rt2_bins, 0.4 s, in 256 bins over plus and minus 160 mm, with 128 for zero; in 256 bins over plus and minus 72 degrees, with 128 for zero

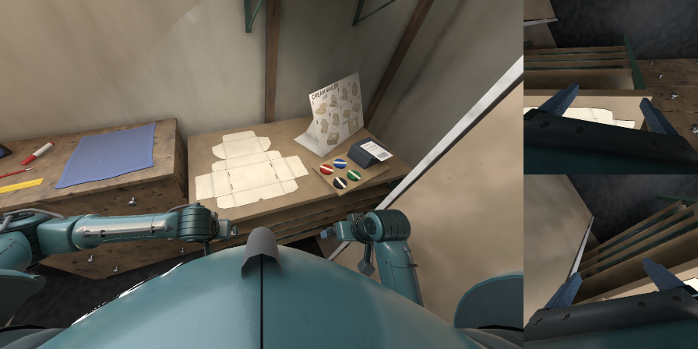R 324 -252 72, 29 0 -96, 1 100 0, 110. L 331 140 70, 30 1 -95, -2 100 1, 110. Base. Head 0 49. Camera 107 1 604, 66 0 -75, 0 -100 0

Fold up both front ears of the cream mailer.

0 128 128 128 128 128 128 0 128 128 128 128 128 128 0 161 127 148 128 128
